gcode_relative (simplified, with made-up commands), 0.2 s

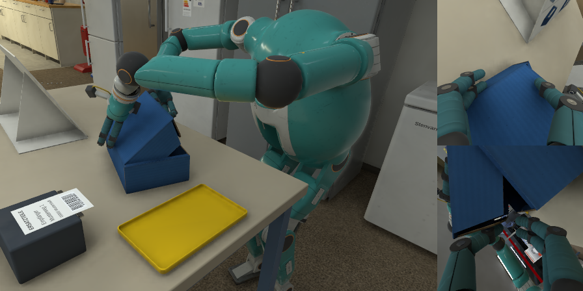R 458 -80 116, 29 93 -21, -62 1 -79, 20, tips 0 -20 142, 12 17 144, -12 17 144. L 613 -50 98, 12 -59 -80, -52 -73 45, 83, tips 0 51 146, 12 -50 146, -12 -48 147. Base. Camera 767 733 443, -48 -76 -45, -86 50 7

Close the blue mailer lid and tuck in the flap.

T1 G91 G1 X0.4 Y-0.3 Z-3.4 A0.2 B3.8 C-0.2 S41.8
T1 M100 (thumb) 0.0 -8.5 3.0
T1 M100 (index) 0.0 6.0 1.4
T1 M100 (middle) 0.0 6.4 1.7
T2 G91 G1 X-1.1 Y-0.3 Z-0.6 A0.6 B-0.3 C-0.7 S81.1
T2 M100 (middle) 0.0 -1.4 -0.1
